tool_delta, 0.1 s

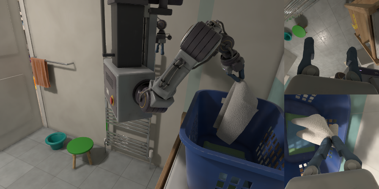R 414 200 703, 61 78 13, 78 -62 4, 1. L 132 193 1251, 0 100 0, 36 0 -93, 72. Base. Camera 1517, 2 39 92, 100 -4 0

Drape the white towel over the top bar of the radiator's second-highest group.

R525546457484506489499 L500500500 B500500500
